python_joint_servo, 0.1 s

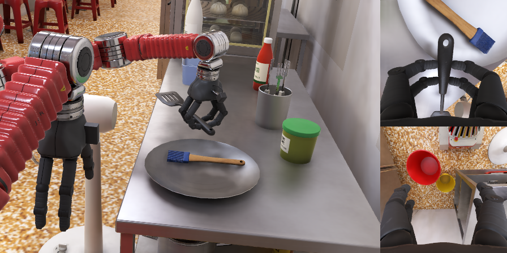R joints 125 46 -66 116 117 -115 -12, 449 -200 901, 0 0 -100, 0 100 0, 126, tips 18 -74 147, 18 74 147, -18 74 147, -18 -74 147. L joints 123 42 -87 73 -86 105 -117, 669 319 811, -1 3 -100, -86 -51 -1, 20, tips 18 19 130, 18 -17 130, -18 -16 130, -18 17 130. Torso joints 144. Camera 650 -810 1331, -1 91 -42, 99 5 9
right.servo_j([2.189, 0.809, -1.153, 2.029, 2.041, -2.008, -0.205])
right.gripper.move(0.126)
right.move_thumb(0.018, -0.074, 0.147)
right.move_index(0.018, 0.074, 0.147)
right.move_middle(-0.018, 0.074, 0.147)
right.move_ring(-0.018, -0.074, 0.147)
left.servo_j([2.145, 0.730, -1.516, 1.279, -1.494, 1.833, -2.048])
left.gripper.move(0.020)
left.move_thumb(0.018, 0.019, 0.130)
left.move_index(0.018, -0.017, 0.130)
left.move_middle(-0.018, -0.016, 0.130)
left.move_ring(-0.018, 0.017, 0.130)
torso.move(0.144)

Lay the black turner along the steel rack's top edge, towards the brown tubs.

left.servo_j([2.145, 0.797, -1.510, 1.336, -1.499, 1.847, -2.225])
left.gripper.move(0.005)
left.move_thumb(0.018, 0.016, 0.128)
left.move_index(0.018, -0.010, 0.127)
left.move_middle(-0.018, -0.010, 0.126)
left.move_ring(-0.018, 0.008, 0.126)
